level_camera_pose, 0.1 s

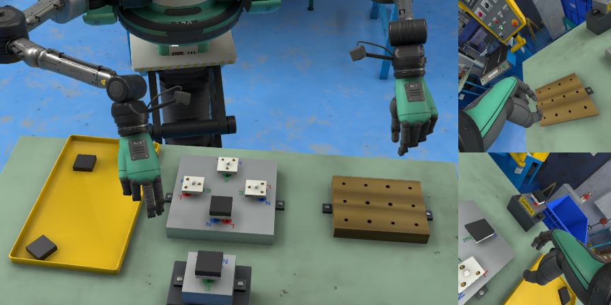R -152 886 829, -1 100 0, 25 0 -97, 55, tips 15 11 124, 23 82 125, 6 82 125, -10 40 64, -22 39 58. L 345 831 929, 1 100 1, -13 -1 99, 13, tips 15 -27 124, 15 -67 126, 7 -44 74, -10 -40 66, -21 -39 60. Base. Camera 997, 0 68 74, 100 0 0
R462721457499600500525500403055t500500500i500500500m500500500r500500500l500500500 L586708482501600501487499599013t500500500i500500500m500500500r500500500l500500500 B500500500

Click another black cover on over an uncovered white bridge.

R447722455499600500541500409055t500499500r500500501l501500501 Lm500500499
